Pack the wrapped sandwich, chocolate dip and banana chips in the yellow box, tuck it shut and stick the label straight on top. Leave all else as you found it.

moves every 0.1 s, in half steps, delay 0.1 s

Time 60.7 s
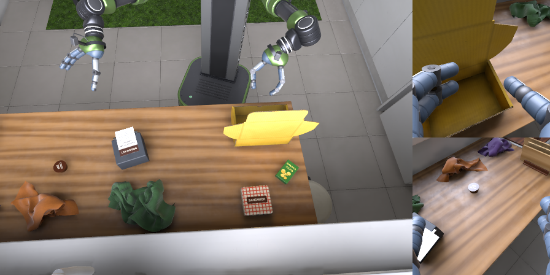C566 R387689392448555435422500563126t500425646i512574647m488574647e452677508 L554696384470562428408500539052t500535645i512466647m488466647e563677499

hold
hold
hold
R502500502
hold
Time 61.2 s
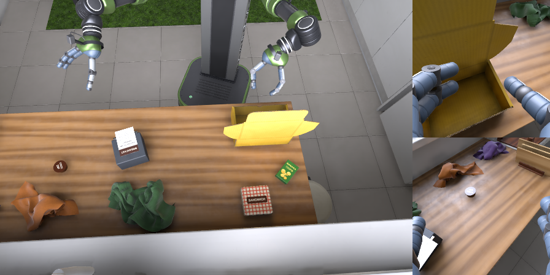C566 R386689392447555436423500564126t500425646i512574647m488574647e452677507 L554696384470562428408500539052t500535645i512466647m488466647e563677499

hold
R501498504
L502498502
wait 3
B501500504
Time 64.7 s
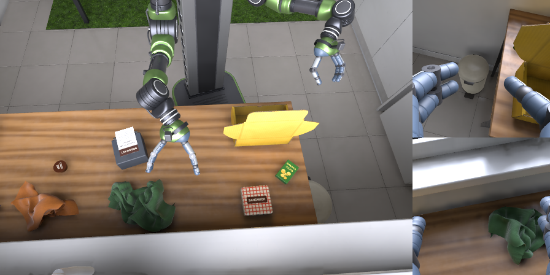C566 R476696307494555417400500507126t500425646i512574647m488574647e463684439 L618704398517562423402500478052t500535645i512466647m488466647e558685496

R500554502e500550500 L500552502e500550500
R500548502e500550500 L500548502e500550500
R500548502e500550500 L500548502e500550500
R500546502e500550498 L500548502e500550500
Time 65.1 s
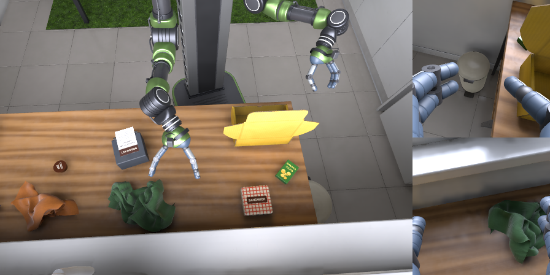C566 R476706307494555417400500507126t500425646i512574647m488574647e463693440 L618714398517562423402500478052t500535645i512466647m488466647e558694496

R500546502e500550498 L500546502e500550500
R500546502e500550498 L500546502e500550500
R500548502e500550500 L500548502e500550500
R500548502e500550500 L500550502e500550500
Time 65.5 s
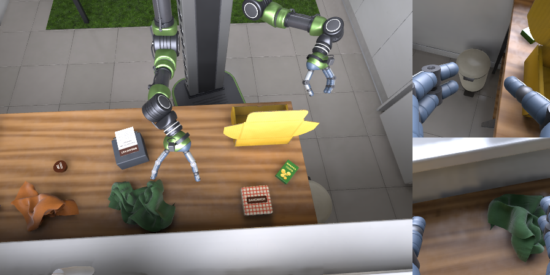C566 R476715307494555417400500507126t500425646i512574647m488574647e463702440 L618722398517562423402500478052t500535645i512466647m488466647e558703496

R500546502e500550498 L500546502e502550500
R500536502e501550496 L500536502e502550498
R500522502e501536496 L500522502e502538498
hold
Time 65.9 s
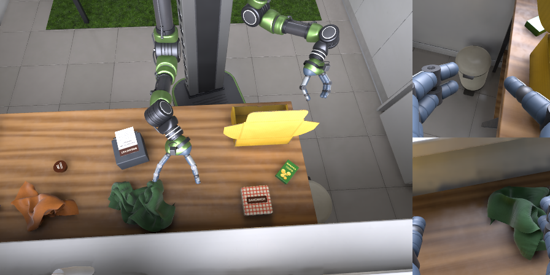C566 R476723307494555416400500507126t500425646i512574647m488574647e463711439 L618730398517562423402500478052t500535645i512466647m488466647e558711496

hold
hold
hold
hold
R540508496508498500500 L489482484492518500500
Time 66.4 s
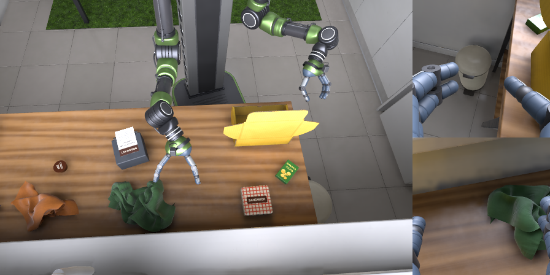C566 R476723307494555416400500507126t500425646i512574647m488574647e463712439 L618731398517562423402500478052t500535645i512466647m488466647e558712496

R582516488518496500500 L480462466484536499500
R618524482526494501500 L475448452478548500500
R631526479531492500500 L475448452476550499500
R634528480531492500500 L479456461480540500500
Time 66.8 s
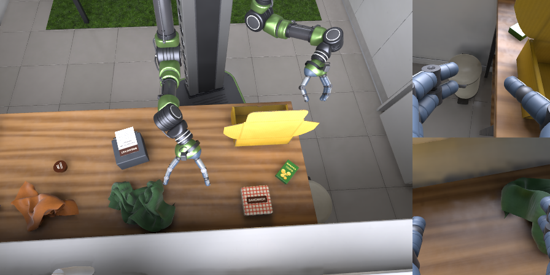C566 R491727305496564423400499505126t500425646i512574647m488574647e466710431 L614724391500554416400499499052t500535645i512466647m488466647e566713490

R634526480531492500500 L483468474486528499500
R634528482531492500500 L490480488492516500500
R636526482531492498500 L495490497
R636528480531492498500
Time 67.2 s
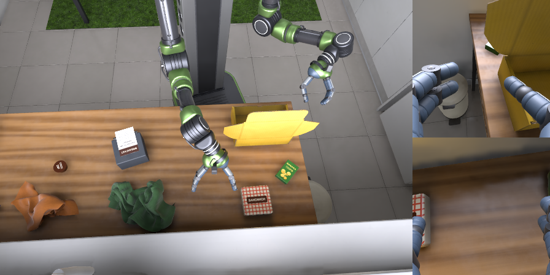C566 R515733301499577437400498500126t500425646i512574647m488574647e475704416 L611719386486547413401500516052t500535645i512466647m488466647e571713486

R634528480531492498500
R630526481531492500500
R620522483529492500500
R594516488521494498500
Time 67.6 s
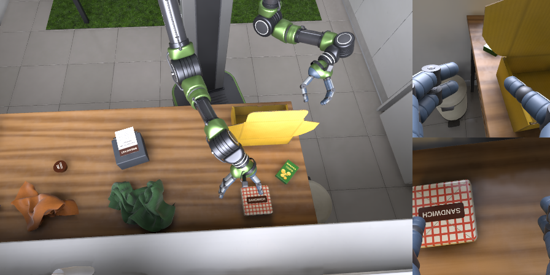C566 R540739297501588453400499495126t500425646i512574647m488574647e488691400 L611719386486547413401500516052t500535645i512466647m488466647e571713486

R563512492515496499500
R533506498 L498498502
R512500500
hold
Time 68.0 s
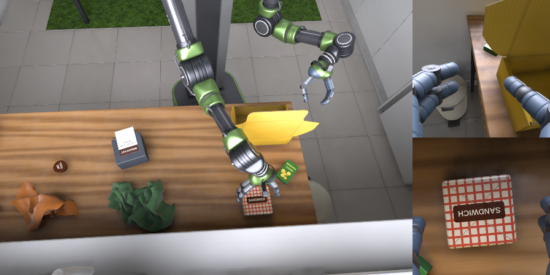C566 R551741296502592461400499493126t500425646i512574647m488574647e493684394 L611719386486547413401500516052t500535645i512466647m488466647e571713486

R498498502500498498500
hold
hold
R499524496t500503500i500497500m500497500
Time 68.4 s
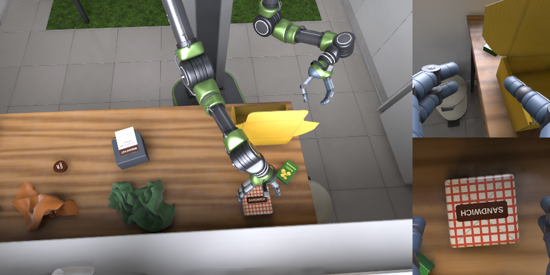C566 R551741296503592461400500492126t500425646i512574647m488574647e493684394 L611719386486547413401500516052t500535645i512466647m488466647e571713486

R500548492t500503501i500497501m500497501
R498564489t500502500i500498500m500498500
R498560491t500503501i500498501m500498501
R499542496t500499500i500501500m500501500
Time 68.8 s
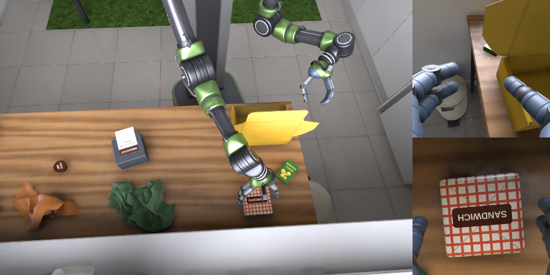C566 R551749294503592461400500492125t500428646i512571647m488571647e495679390 L611719386486547413401500516052t500535645i512466647m488466647e571713486

R498524500t500502501i500498501m500498501
Rt500506502i500495501m500495501
Ri500495501m500495501
R497498504
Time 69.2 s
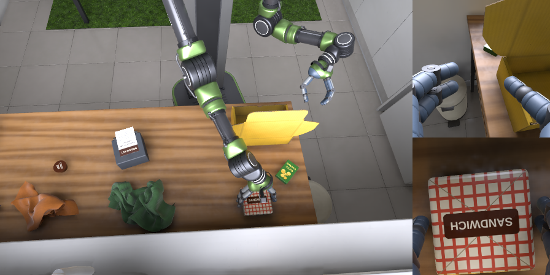C566 R551754294503592461400500492118t500432648i512568648m488568648e495677388 L611719386486547413401500516052t500535645i512466647m488466647e571713486

Rt500495497i500504498m500504498
Rt500493497
hold
Rt500498499
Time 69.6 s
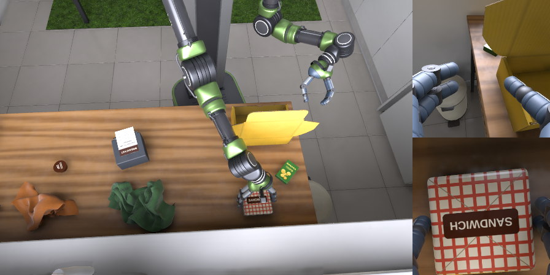C566 R551754294503592461400500492124t500429646i512570647m488570647e495677388 L611719386486547413401500516052t500535645i512466647m488466647e571713486

hold
R497496504
hold
hold
R498496502
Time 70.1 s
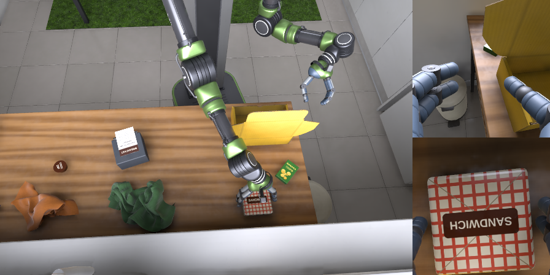C566 R551754294503592461400500492126t500428645i512571646m488571646e495678389 L611719386486547413401500516052t500535645i512466647m488466647e571713486

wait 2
Rt500506500i500494500m500494500
hold
Rt500506500i500495500m500495500
Rt500505500i500495500m500495500
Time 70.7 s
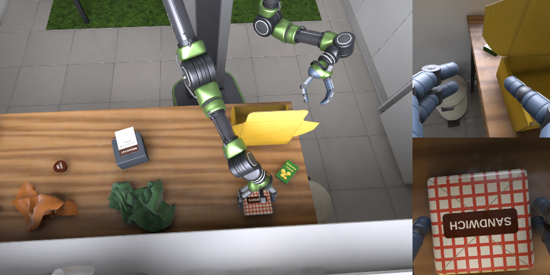C566 R551754294503592461400500492113t500435645i512564647m488564647e495678389 L611719386486547413401500516052t500535645i512466647m488466647e571713486

Rt500506500i500495500m500495500
Rt500501500i500495500m500495500
Rt500502500i500499500m500499500
Rt500506501i500497501m500497501
Rt500509502i500496501m500495501
Ri500495501
Rt500508501i500493501m500493501
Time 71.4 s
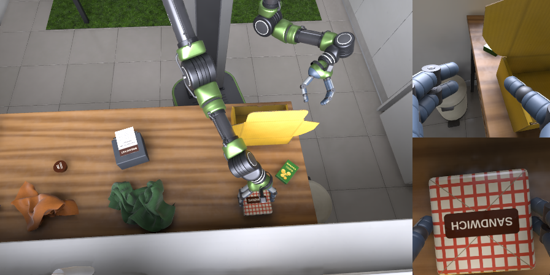C566 R551754294503592461400500492104t500440646i512561647m488561647e495678389 L611719386486547413401500516052t500535645i512466647m488466647e571713486

Rt500507501
Ri500493501m500493501
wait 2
R487476512
R473456525
R443454550
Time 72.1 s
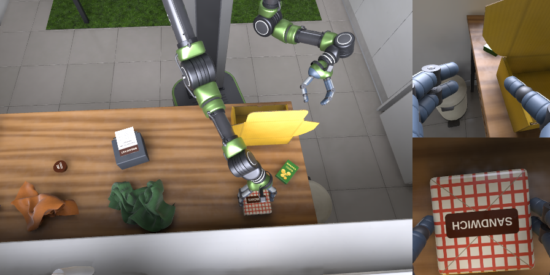C566 R550751295503592461400500492103t500440646i512560647m488560647e493682392 L611719386486547413401500516052t500535645i512466647m488466647e571713486

R419464572
R399482590
R391490597
R388496600500502500500
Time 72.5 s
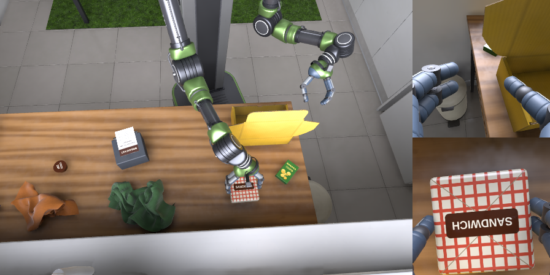C566 R533746309504592461400500492103t500440646i512560647m488560647e481699410 L611719386486547413401500516052t500535645i512466647m488466647e571713486

R388496600
R386496600
R386496600
R394494601
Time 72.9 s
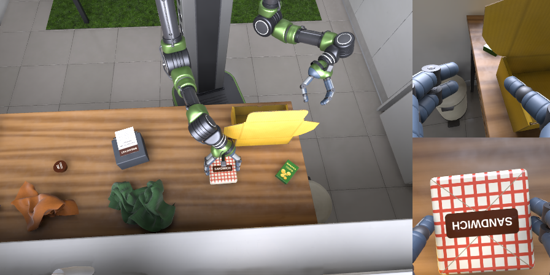C566 R513746327504592461400501493103t500440646i512560647m488560647e470709430 L611719386486547413401500516052t500535645i512466647m488466647e571713486

R408488606502502502500
R433474613
R460458621
R487446626
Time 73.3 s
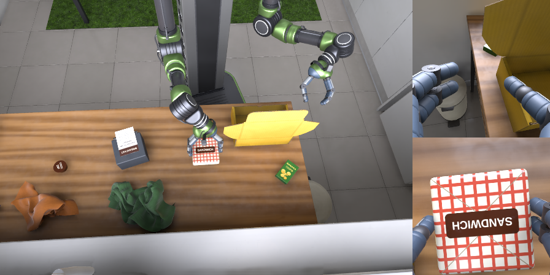C566 R500742347503592461400500494103t500440646i512560647m488560647e464713450 L611719386486547413401500516052t500535645i512466647m488466647e571713486

R507438628
R530442614500502500500
R552452596
R586468562
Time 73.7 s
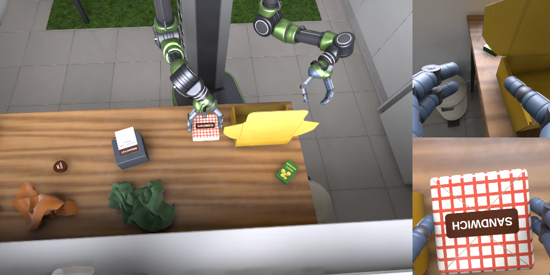C566 R504732368502592460400500495103t500440646i512560647m488560647e459712465 L611719387486547413401500516052t500535645i512466647m488466647e571713486

R614482533
R636492513
R646496504500500498500
R649498501
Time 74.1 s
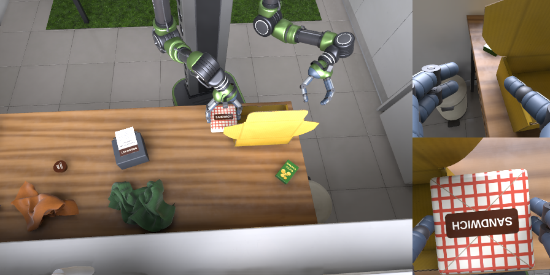C566 R526730372501592461400499495103t500440646i512560647m488560647e461713457 L611719386486547413401500516052t500535645i512466647m488466647e571713486

R649498501500500498500
R643502500
R631510499500500498500
R601532495
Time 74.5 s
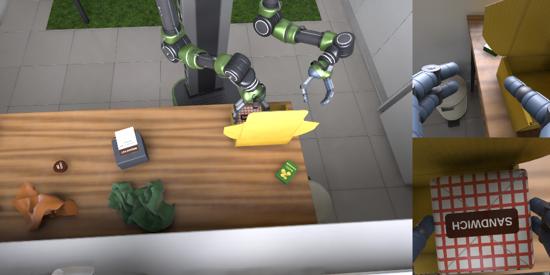C566 R552730372501592461400499495103t500440646i512560647m488560647e474712445 L611719386486547413401500516052t500535645i512466647m488466647e571713486

R569556493
R534576492
R512584492
R499578494
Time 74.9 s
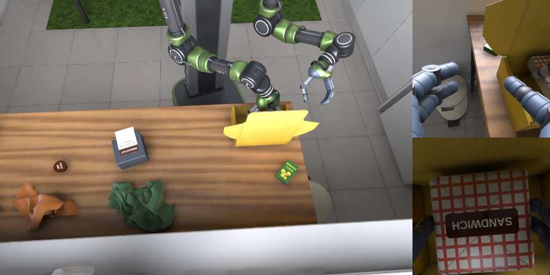C566 R562742370501592461400500495103t500440646i512560647m488560647e477711443 L611719386486547413401500516052t500535645i512466647m488466647e571713486

R497566495
R496544497
R498526500
R498510502
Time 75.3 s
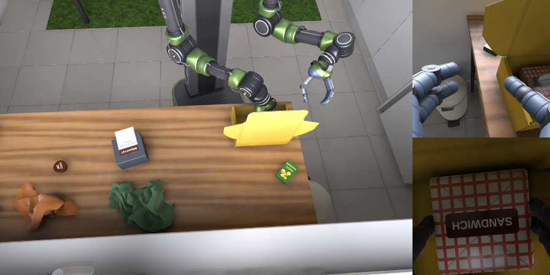C566 R562752369502592461400500495103t500440646i512560647m488560647e476711444 L611719386486547413401500516052t500535645i512466647m488466647e571713486

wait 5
R498498500
hold
hold
R498498500
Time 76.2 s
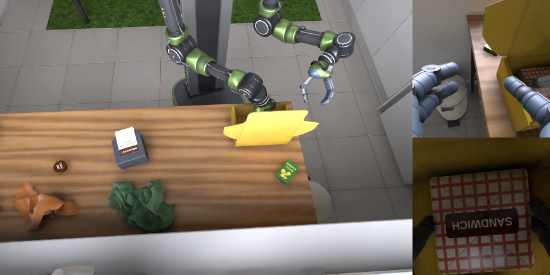C566 R562753369502592461400500495103t500440646i512560647m488560647e476711444 L611719386486547413401500516052t500535645i512466647m488466647e571713486

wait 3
Rt500503501i500497501m500497501
Rt500499500i500500501m500500501
Rt500499500i500502500m500502500
Rt500498500i500503500m500503500
Rt500497500i500504500m500504500
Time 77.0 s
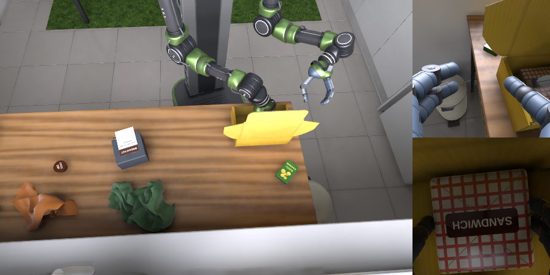C566 R562753369502592461400500495108t500438646i512563647m488563647e476711444 L611719386486547413401500516052t500535645i512466647m488466647e571713486

Rt500493500i500506500m500506500
Ri500504500m500504500
hold
hold
